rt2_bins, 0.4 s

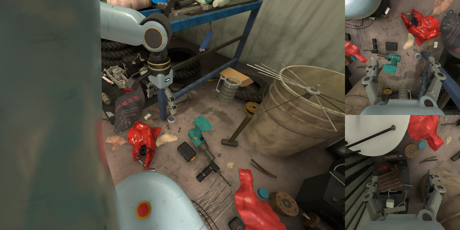R 629 -241 331, 0 0 -100, 0 100 0, 104. L 287 361 412, 0 0 -100, -12 99 0, 104. Head 57 50. Camera 140 65 732, 35 54 -76, 84 -55 0

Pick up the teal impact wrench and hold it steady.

0 128 128 128 128 128 128 0 179 114 103 128 128 220 0 128 128
